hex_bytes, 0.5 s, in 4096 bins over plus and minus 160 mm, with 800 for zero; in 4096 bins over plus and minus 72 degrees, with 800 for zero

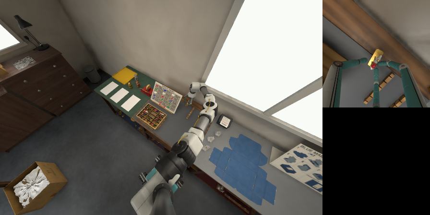R 327 1082 731, 0 100 -1, 89 0 -45, 30, tips 0 -38 200, 12 7 200, -11 7 200. Base. Head -44 58. Camera 1140, 0 85 52, 100 0 0

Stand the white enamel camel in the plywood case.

800800800800800800EA08008898177AC7D57FF8487D4800800800800800800
